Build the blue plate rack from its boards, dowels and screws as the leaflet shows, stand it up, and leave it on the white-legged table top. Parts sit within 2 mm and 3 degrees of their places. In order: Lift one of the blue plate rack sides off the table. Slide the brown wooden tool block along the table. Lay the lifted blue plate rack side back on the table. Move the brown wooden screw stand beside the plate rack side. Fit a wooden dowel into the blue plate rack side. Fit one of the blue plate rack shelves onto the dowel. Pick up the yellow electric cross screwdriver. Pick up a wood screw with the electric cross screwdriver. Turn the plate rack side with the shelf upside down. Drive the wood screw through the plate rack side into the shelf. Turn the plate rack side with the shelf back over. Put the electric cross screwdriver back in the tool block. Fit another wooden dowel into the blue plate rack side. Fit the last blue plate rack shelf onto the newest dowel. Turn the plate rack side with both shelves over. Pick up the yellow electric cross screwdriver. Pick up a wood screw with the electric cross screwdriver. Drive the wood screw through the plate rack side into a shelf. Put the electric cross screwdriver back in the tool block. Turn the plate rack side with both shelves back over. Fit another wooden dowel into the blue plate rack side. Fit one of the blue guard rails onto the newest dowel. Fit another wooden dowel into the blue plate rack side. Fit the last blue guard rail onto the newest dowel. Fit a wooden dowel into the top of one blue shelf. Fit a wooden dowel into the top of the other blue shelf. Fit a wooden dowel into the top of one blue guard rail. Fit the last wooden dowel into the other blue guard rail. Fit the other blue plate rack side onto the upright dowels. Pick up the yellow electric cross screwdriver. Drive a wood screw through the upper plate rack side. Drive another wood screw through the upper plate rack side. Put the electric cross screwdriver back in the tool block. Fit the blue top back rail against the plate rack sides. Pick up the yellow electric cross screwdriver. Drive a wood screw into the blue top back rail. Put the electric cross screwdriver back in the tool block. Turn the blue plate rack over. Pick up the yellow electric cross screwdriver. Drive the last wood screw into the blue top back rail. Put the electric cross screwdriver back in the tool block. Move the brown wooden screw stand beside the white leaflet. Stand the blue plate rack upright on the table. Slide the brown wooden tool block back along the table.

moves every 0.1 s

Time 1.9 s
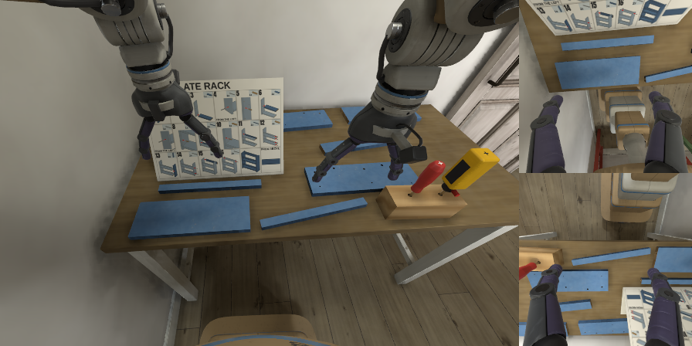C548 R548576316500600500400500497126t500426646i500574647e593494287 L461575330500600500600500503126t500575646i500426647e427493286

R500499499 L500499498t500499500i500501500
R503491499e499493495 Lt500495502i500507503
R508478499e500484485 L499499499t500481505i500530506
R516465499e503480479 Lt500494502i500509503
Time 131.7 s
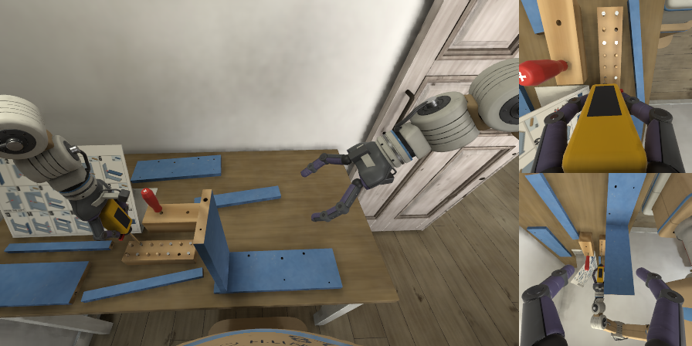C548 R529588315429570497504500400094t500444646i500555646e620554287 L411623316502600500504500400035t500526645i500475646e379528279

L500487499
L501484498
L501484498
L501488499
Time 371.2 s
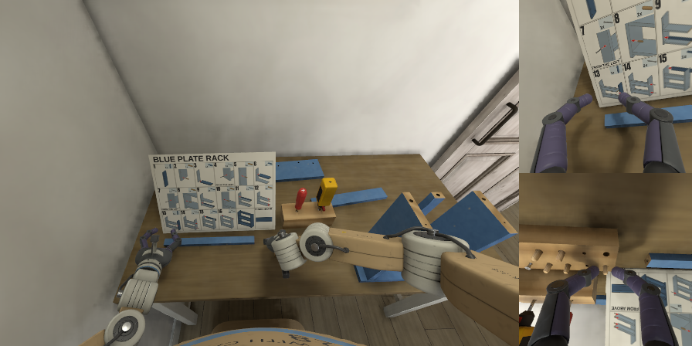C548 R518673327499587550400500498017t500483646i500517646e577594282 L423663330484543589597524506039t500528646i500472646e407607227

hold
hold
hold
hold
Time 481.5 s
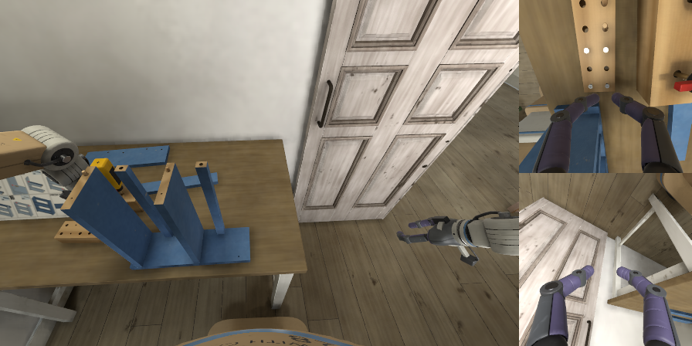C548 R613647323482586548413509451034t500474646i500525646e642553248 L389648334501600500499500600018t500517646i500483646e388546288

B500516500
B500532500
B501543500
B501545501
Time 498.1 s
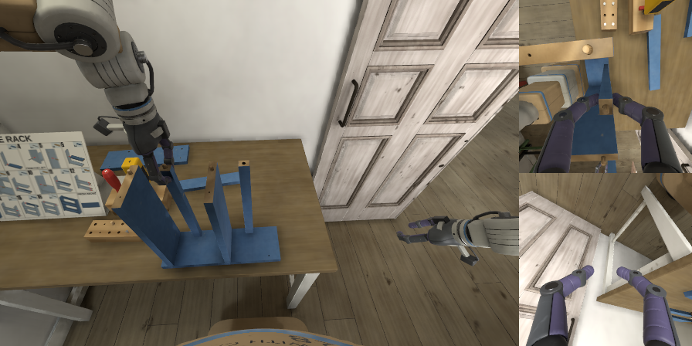C548 R613647323482586548413509451034t500474646i500525646e641553248 L451588328500600499498501600011t500515645i500487646e412503290

L499498498500497500500
L499498498500495500500
hold
hold
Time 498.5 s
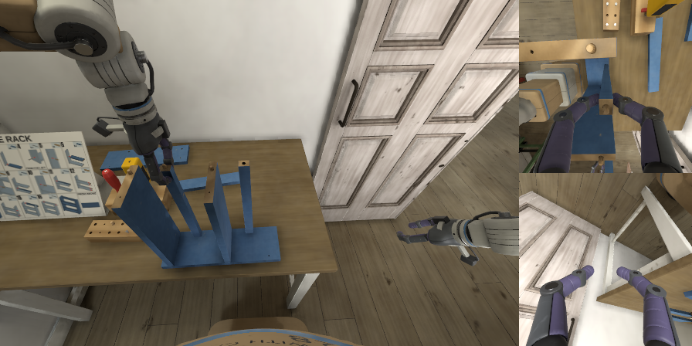C548 R613647323482586548413509451034t500474646i500525646e641553247 L451588327500600499494501600011t500515645i500487646e412503291

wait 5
L499497499501498500500
L499497499501496500500
hold
L499498498500498500500
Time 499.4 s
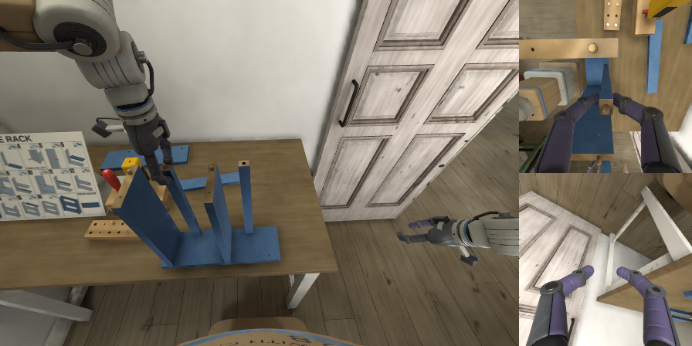C548 R613647323482586548413509451034t500474646i500525646e641553247 L451588328500600500490500600011t500515645i500487646e412503291

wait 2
Lt500478489i500532481
Lt500492497i500512495
Lt500501500i500499500
Lt500503500i500497500
Lt500504500i500496500
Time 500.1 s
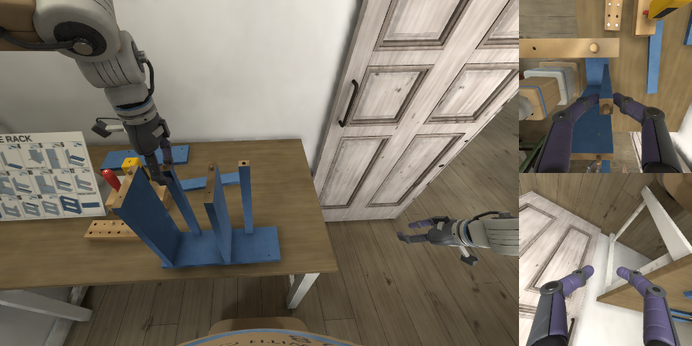C548 R613647323482586548413509451034t500474646i500525646e641553248 L451587327500600500489500599016t500518645i500485646e412503291

Lt500513500i500486500
Lt500511500i500488500
Lt500506500
Li500497500
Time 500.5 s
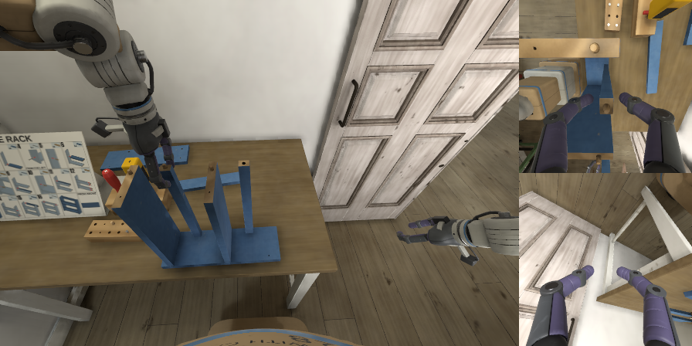C548 R613647323482586548413509451034t500474646i500525646e641553248 L451587328500600500489500599039t500529645i500473646e412503291

Lt500499501
hold
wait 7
L499486499e505490496
L499473499e509479489
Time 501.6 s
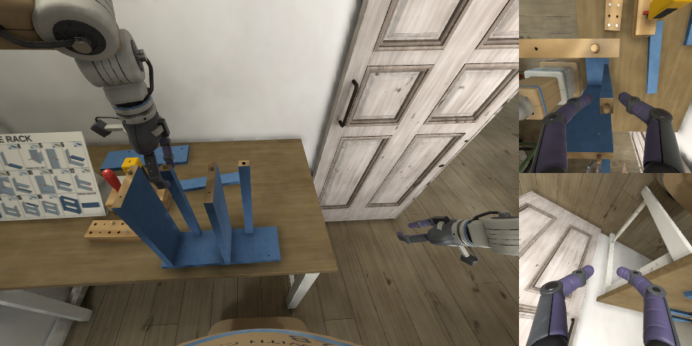C548 R613647323482586548413509451034t500474646i500525646e641553248 L451587327500600500489500599039t500528646i500473646e413501290

L499466498e510477487
L499469498
L499480499
hold
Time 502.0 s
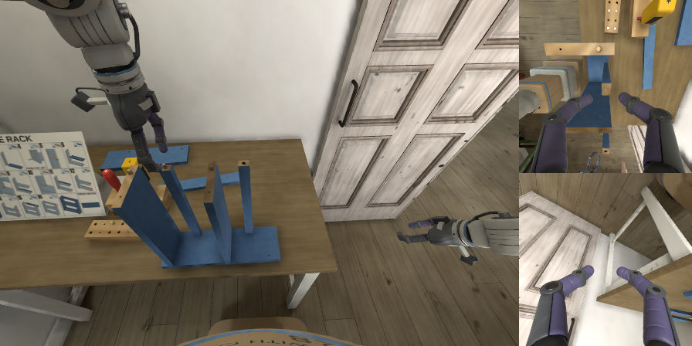C548 R613648324482586548413509451034t500474646i500525646e641553248 L451574328500600500489500599039t500528646i500473646e415494285

hold
hold
L483498498500496500500t500494500i500505501
L466496499500492500500t500497499i500503500
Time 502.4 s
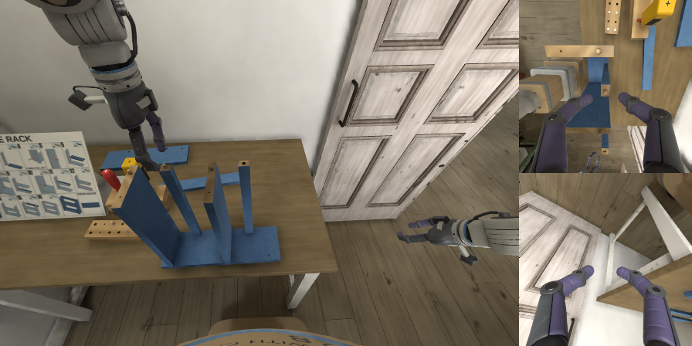C548 R613648323482586548413509451034t500474646i500525646e641553248 L448573328500600500487500599037t500527646i500473646e413494285

L453497500500487500500t500487496i500519495
L446500500500483500500t500495500i500505500
L443507501500479500500i500503501
L445514502500478500500t500502501i500499501
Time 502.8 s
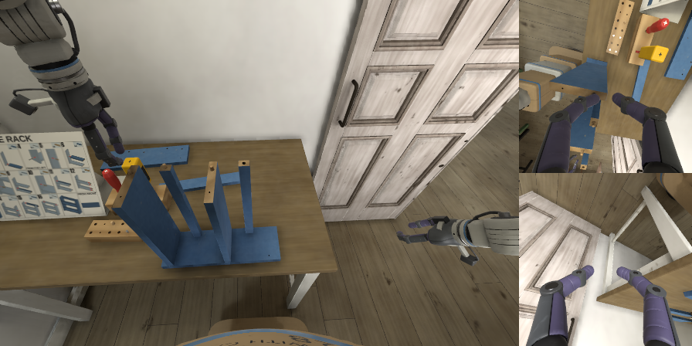C548 R613647324482586548413509451034t500474646i500525646e641553248 L430574328501600500468500595018t500518645i500483645e400496281

L448523502500476501500t500488495i500519492e476516497
L453531502500474501500t500499500i500501500e479519500
L460539503500473501500t500492498i500511496
L468545503500475501500t500505503i500491504
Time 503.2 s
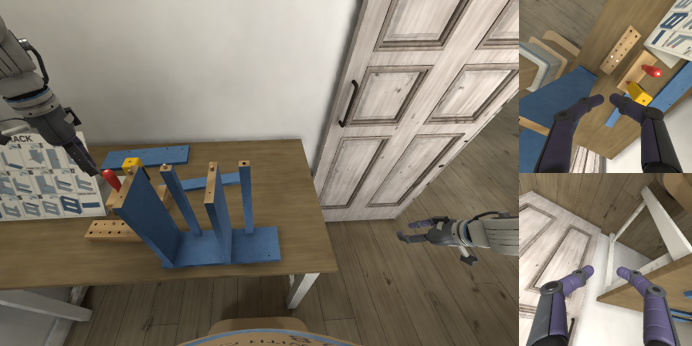C548 R613648324482586548413509451034t500474646i500525646e641553248 L407588330501600499431501573007t500514644i500490644e390505280

L473548503501476501500
L477551503501476501500
L479552503501478500500
L481552503501479500500e492543507
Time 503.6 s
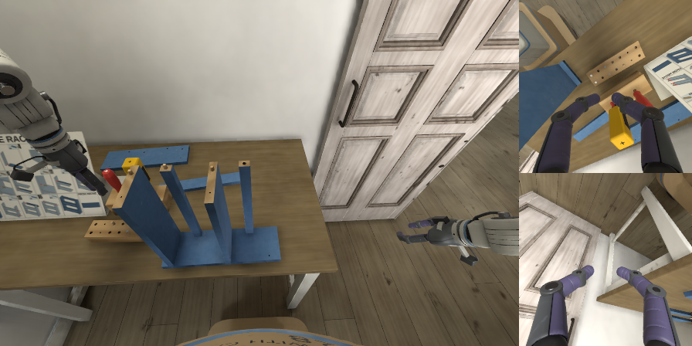C548 R613648323482586548413509451034t500474646i500525646e642553248 L398607332500600499412501548017t500517646i500484646e385519283

L481553502501480501500e495544507
L480552502501481501500
L479552502501481500500
L480550502501482500500
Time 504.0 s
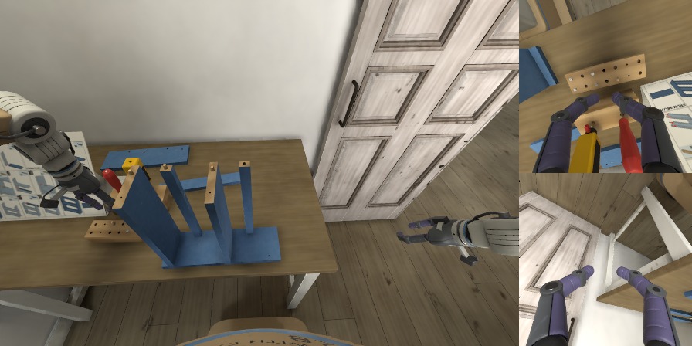C548 R613648323482586548413509451034t500474646i500525646e642553248 L388633333500600498401500517017t500517646i500483646e385537286

L481544502501485500500
L484533502502489500500
L491517501502494500500
L498505500
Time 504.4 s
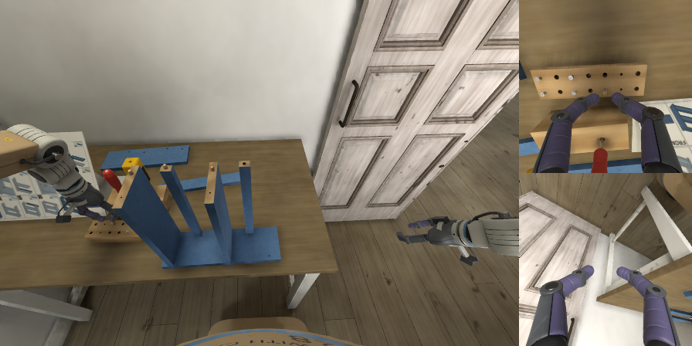C548 R613648323482586548413509451034t500474646i500525646e642553247 L381648334501600499400500500017t500517646i500483646e389549288

hold
hold
hold
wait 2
L501498499
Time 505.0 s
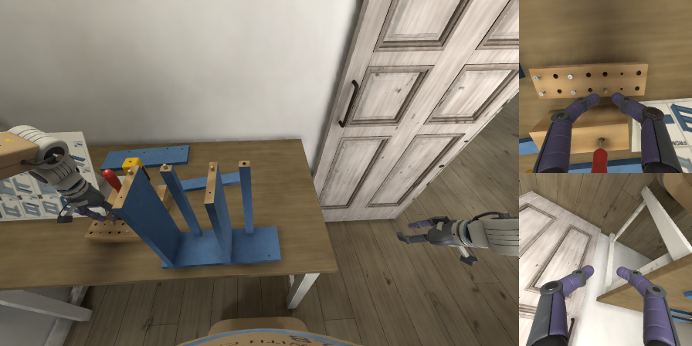C548 R613648323482586548413509451034t500474646i500525646e642553248 L381648335500600500400500499017t500517646i500483646e388549288

hold
hold
hold
L500506499
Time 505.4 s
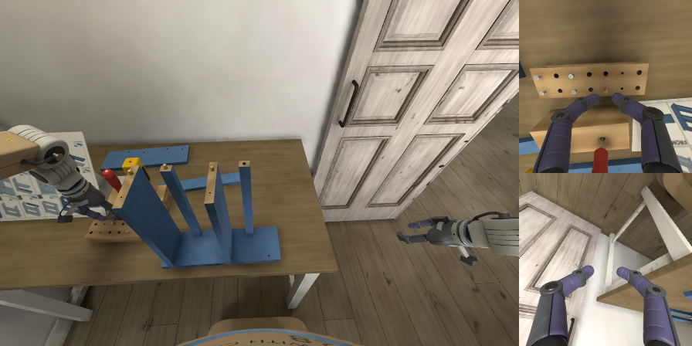C548 R613648323482586548413509451034t500474646i500525646e642553248 L381649335500600500400500499017t500517646i500483646e389549288

L499512500500500501500
L499513500
L500510499
L500508498
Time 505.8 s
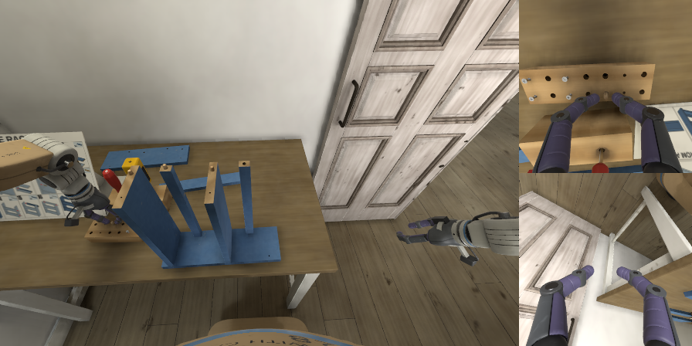C548 R613648323482586548413509451034t500474646i500525646e642553248 L381654335500600499400500499017t500517646i500483646e392553289

L500505498
L500503498
hold
hold
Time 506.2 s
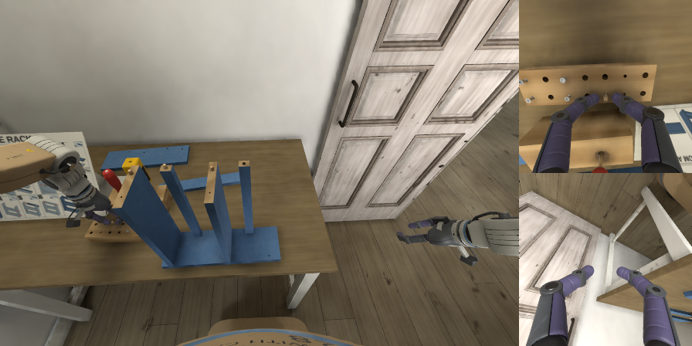C548 R613648324482586548413509451034t500474646i500525646e641553248 L381655335499600500400499499017t500517646i500483646e393555290

hold
Lt500495500i500504500
hold
Lt500495500i500504500
Lt500495500i500504500
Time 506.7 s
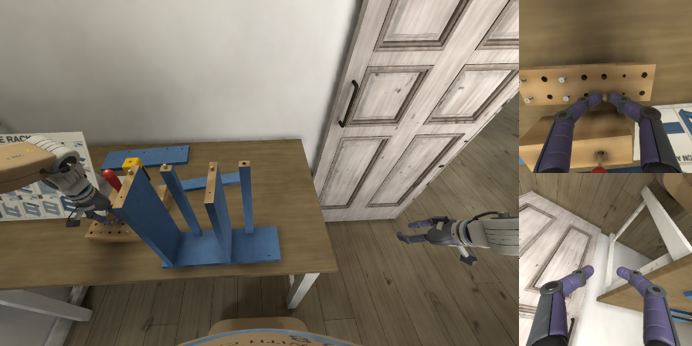C548 R613648324482586548413509451034t500474646i500525646e641553248 L381655336499600500400499499010t500514646i500487646e393555290

Lt500495500i500504500
L501501498500500499500t500495500i500504500
Lt500494500i500505500
Lt500495498i500507497
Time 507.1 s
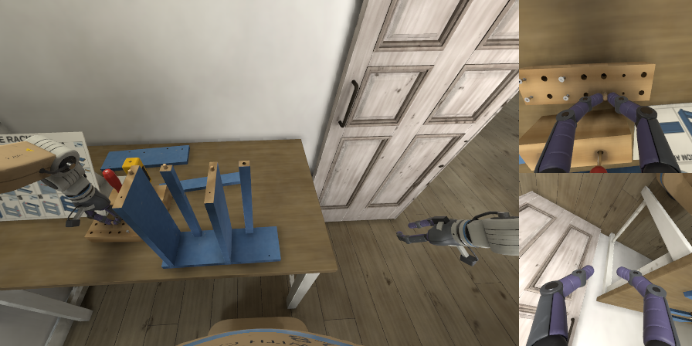C548 R613648324482586548413509451034t500474646i500525646e641553248 L380655336499600500400499499005t500511647i500489647e393555290

Lt500490495i500515493
Lt500486493i500521489
Lt500487493i500519490
Lt500486494i500520490
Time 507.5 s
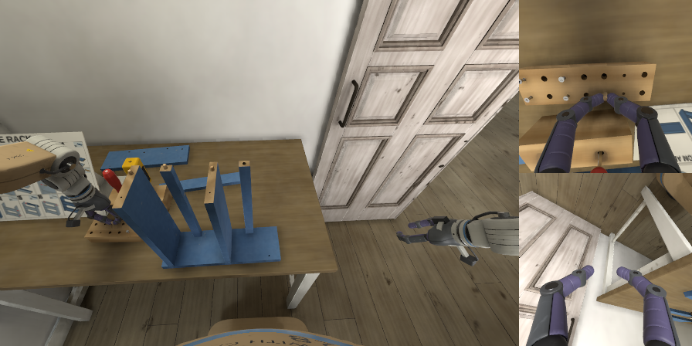C548 R613648324482586548413509451034t500474646i500525646e641553248 L381655336499600500400499499002t500509646i500491646e393555290

hold
L501500497
hold
hold
L500500498
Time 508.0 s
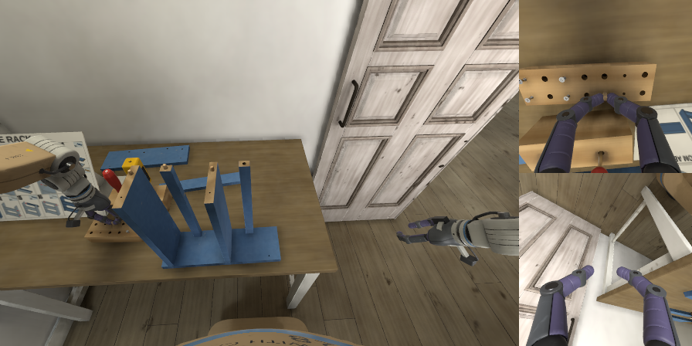C548 R613648324482586548413509451034t500474646i500525646e641553248 L381655335499600500400499499002t500509646i500491646e393555290

L500499498
L500497498
L500496498
L500494498t500491496i500514494
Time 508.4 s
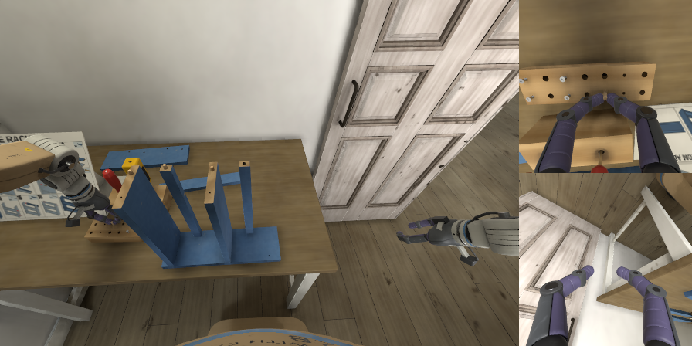C548 R613648323482586548413509451034t500474646i500525646e642553248 L381655335500600500400500499002t500509646i500491646e392554289

L500493498t500494497i500509496
L500491498
L500490498
L500490498
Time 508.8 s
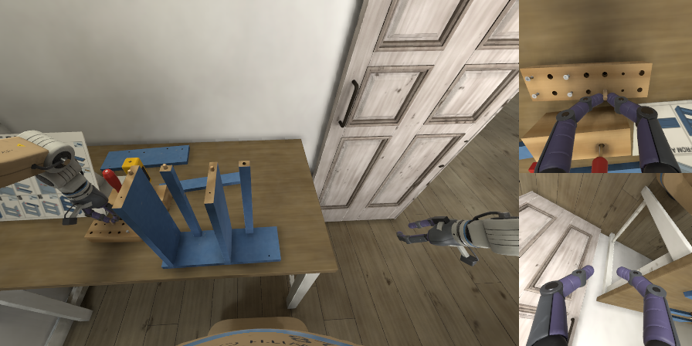C548 R613648323482586548413509451034t500474646i500525646e642553248 L381652335500600500400500499003t500510646i500490646e391552289

L499490498
L500493498
hold
hold
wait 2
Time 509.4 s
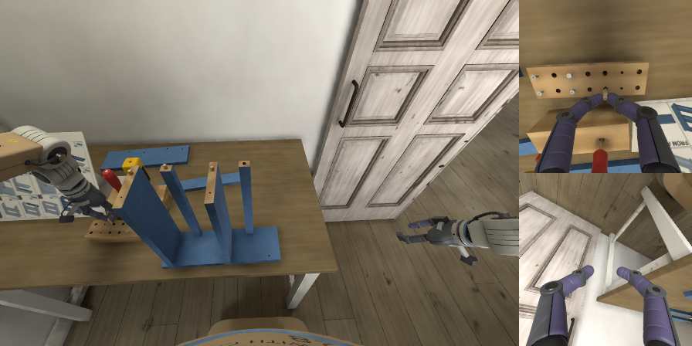C548 R613648323482586548413509451034t500474646i500525646e642553248 L381649335500600500400500499003t500510646i500490646e390550288

hold
L499499498
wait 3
L500492498
L502484497500501500500
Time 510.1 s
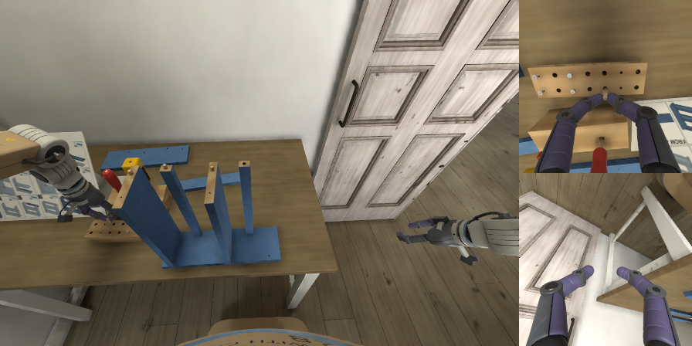C548 R613648323482586548413509451034t500474646i500525646e642553248 L381647335500600500400500499003t500510646i500490646e389549288

L509477495500508500500
L517471492500515500500
L524464489500521500500i500511495
L527457487500525499500t500492496i500513494
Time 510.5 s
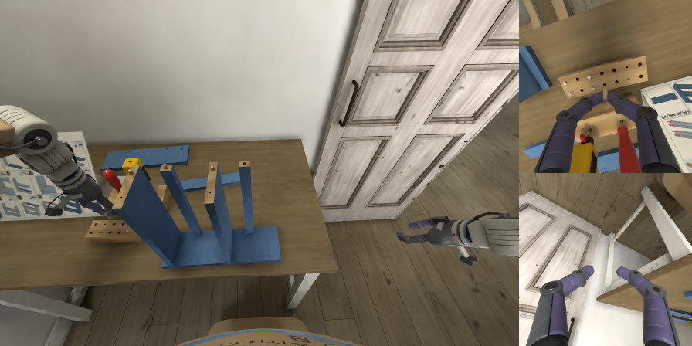C548 R613648323482586548413509451034t500474646i500525646e642553248 L389634332499600501403499524003t500510646i500490646e383539284

L528453487499526499500t500490496i500515493
L527452488499525499500t500489495i500517492
L527451488499525500500t500488495i500519491
L527451488499524500500t500487494i500521490
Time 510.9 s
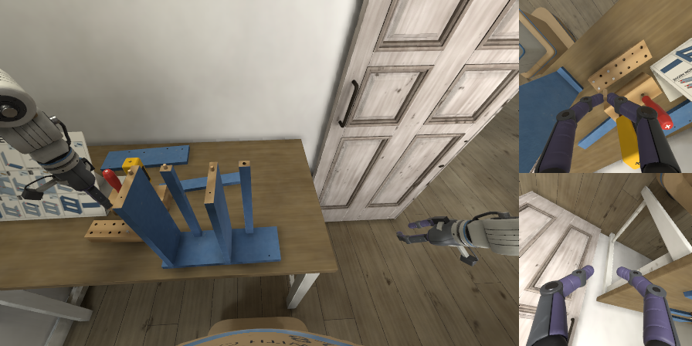C548 R613648324482586548413509451034t500474646i500525646e642553248 L399616328500600501416499554002t500509646i500491646e380527280

L527450488499525499500i500520490e510465498
L527451488499525499500e514459497
L527451488499525500500e516460496
L528451488499525500500e519461495
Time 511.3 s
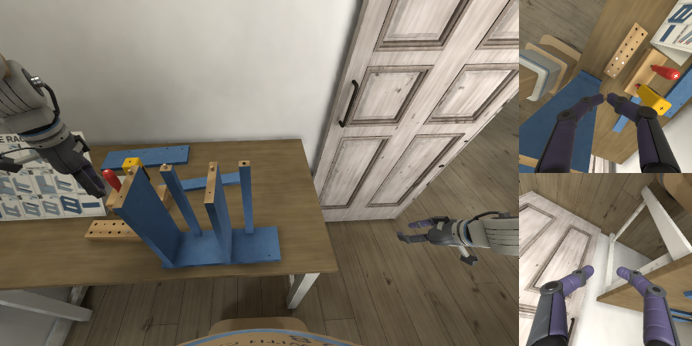C548 R613648324482586548413509451034t500474646i500525646e641553248 L412593322500600502445499583002t500509646i500491646e384511278

L528452487498526500500e520464494
L530452486499528499500e523464492
L532456486499529499500e524465491
L534458485499532500500e526469492
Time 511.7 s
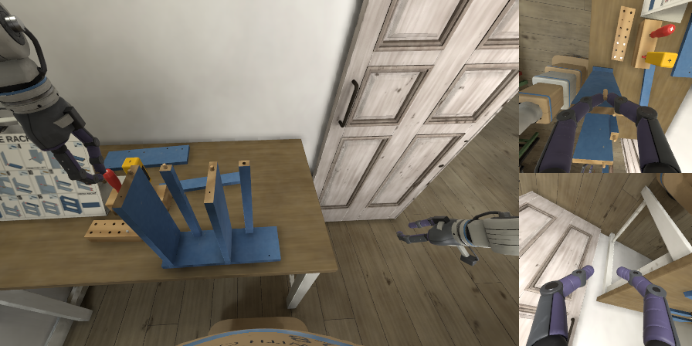C548 R613648324482586548413509451034t500474646i500525646e641553248 L425573317500600501484499599002t500509646i500491646e392495273

L539464483499536500500e526475494
L542472482499538499500e525480496
L539485483499536499500
L532497486499530499500
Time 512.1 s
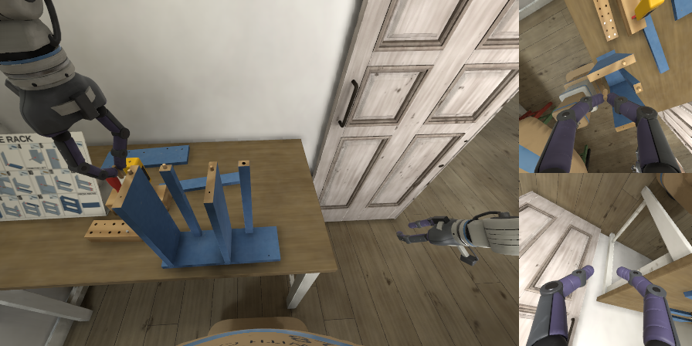C548 R613648324482586548413509451034t500474646i500525646e641553248 L442564310499600501536500593002t500509646i500491646e401486271

L518501491499517499500
hold
L499499498500501499500t500489495i500517492
Lt500493497i500511495
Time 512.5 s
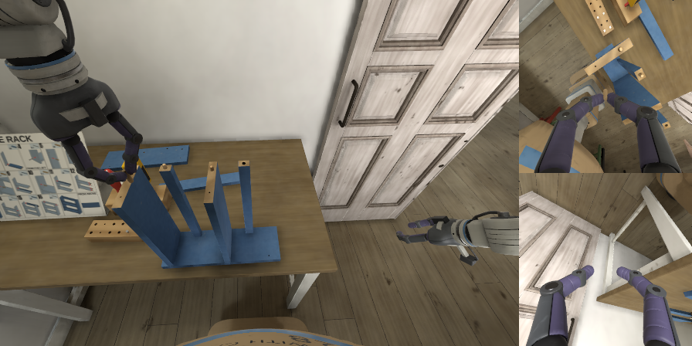C548 R613648324482586548413509451034t500474646i500525646e641553248 L445565309500600500546500589002t500509646i500491646e404485272

Lt500494498i500509497 B500499500
B500493500
Li500509496 B500482500
B500470501
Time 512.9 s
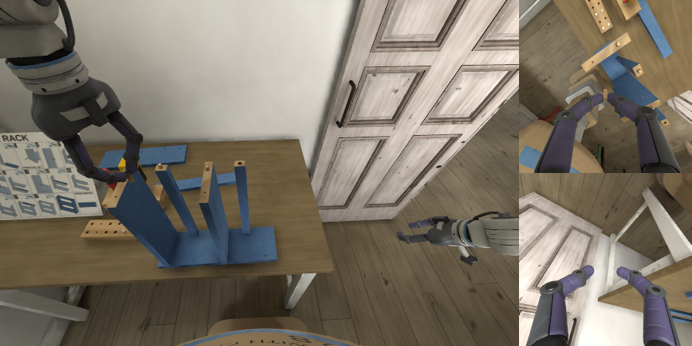C548 R614647324482586548413509451034t500474646i500525646e641553248 L446565309501600500545499589003t500510646i500491646e404485272

B500458501
B500451501
B500445501
B500444501
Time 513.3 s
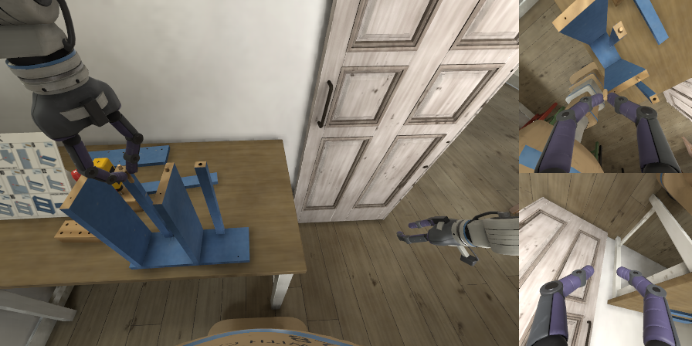C548 R613648324482586548413509451034t500474646i500525646e638553248 L445564309500600500545500589003t500510646i500491646e400485272

B500446501
B500451501
B500461501
B500471501
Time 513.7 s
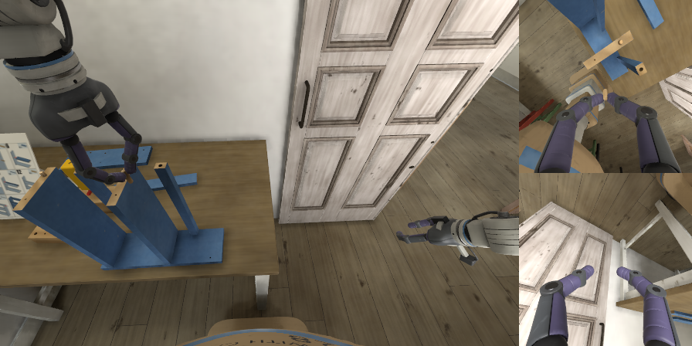C548 R612648324482586548413509451034t500474646i500525646e638553248 L445564309500600500545500589003t500510646i500491646e400485271

B500484500
hold
hold
hold
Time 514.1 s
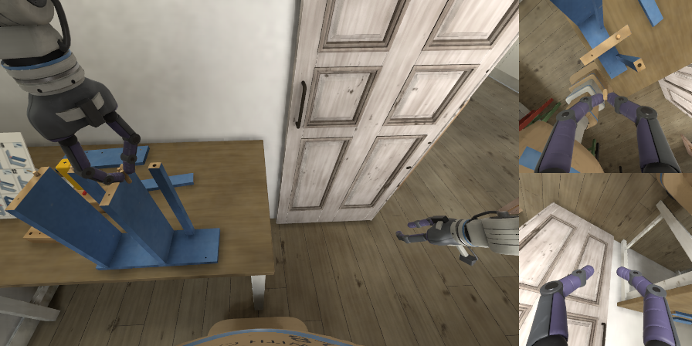C548 R613647324482586548414509451034t500474646i500525646e642553248 L445565309501600500545500589003t500510646i500491646e403486271

hold
hold
hold
hold
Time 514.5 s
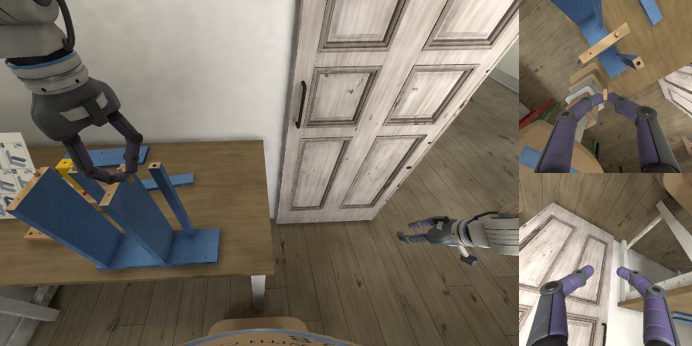C548 R613648324482586548413509451034t500474646i500525646e641553248 L445564309500600500545500589003t500510646i500491646e403485272

hold
R499498499 L498507518
L499514537
L498517546t500493497i500511495
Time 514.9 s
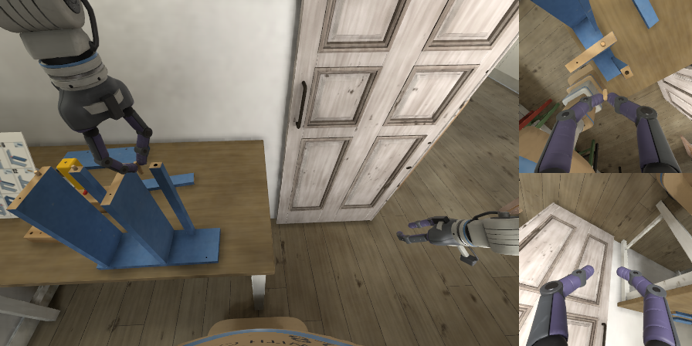C548 R613648324482586548413509451034t500474646i500525646e641553248 L446569319500600499545500589003t500510646i500491646e407487277

L497516543t500491496i500513494
L497510526t500490495i500515493
L498502507502500500500t500489495i500517492
Lt500491496i500515493
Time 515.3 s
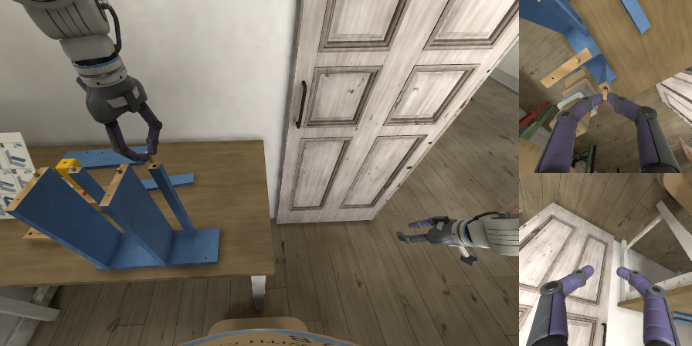C548 R613648323482586548413509451034t500474646i500525646e641553247 L445572328500600500545500589002t500509646i500491646e413491282

Lt500494498i500509496
hold
hold
L499500500
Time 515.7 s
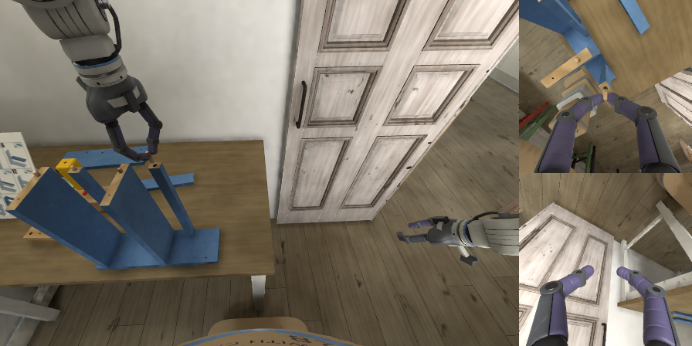C548 R613648324482586548413509451034t500474646i500525646e641553248 L445572329500600500545500589003t500510646i500491646e413491282

L499500500
hold
hold
L499502498
L499506498
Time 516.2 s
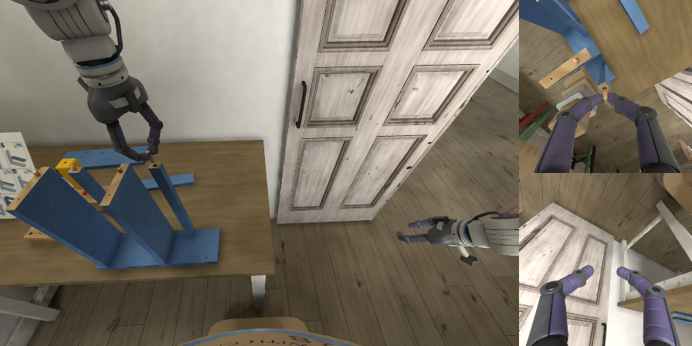C548 R613648324482586548413509451034t500474646i500525646e641553248 L445573329500600500545499589003t500510646i500491646e413492283

L499505498
L499503499
L499503499
L499502498
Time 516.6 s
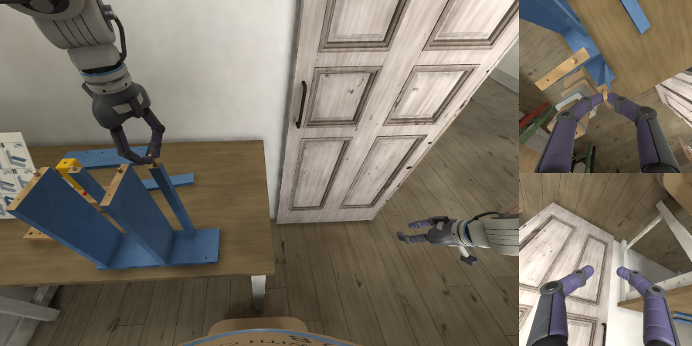C548 R613648324482586548413509451034t500474646i500525646e641553248 L445575329500600500545499589003t500510646i500491646e413493284

L499502498
L499503499t500493497i500511495
hold
Lt500492497i500513495
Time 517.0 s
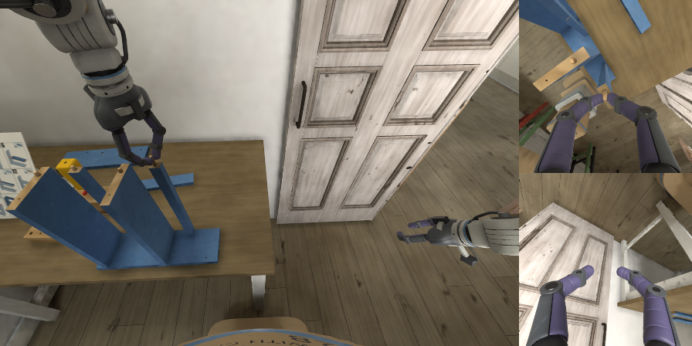C548 R613648324482586548413509451034t500474646i500525646e641553248 L445576329500600501545499589002t500509646i500491646e413493284

Lt500491496i500515494
Lt500489495i500517493
L498500498t500492496i500513494
Lt500497499i500505498
L498499499t500501500i500499500
Lt500503500i500497500
L499499498t500505500i500495500
